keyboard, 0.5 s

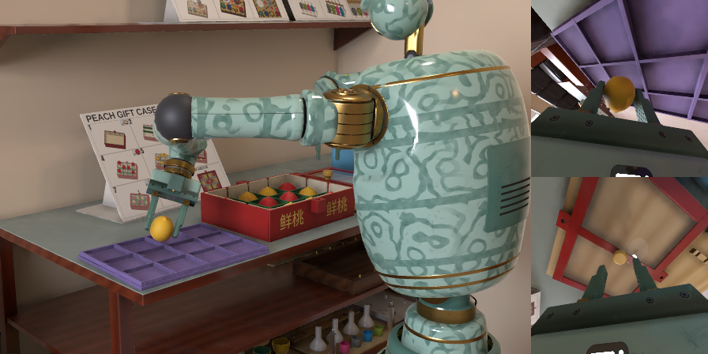R 190 425 2141, 0 100 0, 100 0 -2, 46. L -223 460 1499, -21 80 -56, 94 31 9, 51. Base. Camera 523, 0 22 97, 100 0 0

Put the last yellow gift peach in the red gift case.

L> a2 r2 s14 k16 e10 l10 x3
